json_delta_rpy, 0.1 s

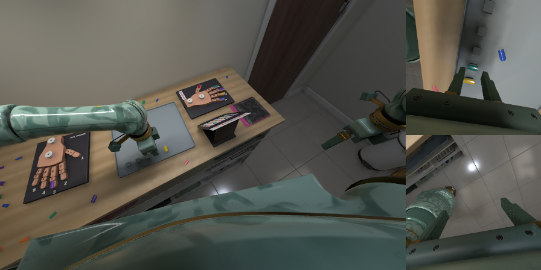R 236 -523 132, 0 0 -100, 0 -100 0, 110. L 389 133 51, 0 0 -100, 97 24 0, 34. Base. Camera 134 -14 548, 48 -10 -87, -21 -98 0

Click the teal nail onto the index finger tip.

{"left": {"position": {"x": -1.0, "y": 0.3, "z": -3.0}, "rotation": {"roll": 0.0, "pitch": 0.0, "yaw": -0.5}}}
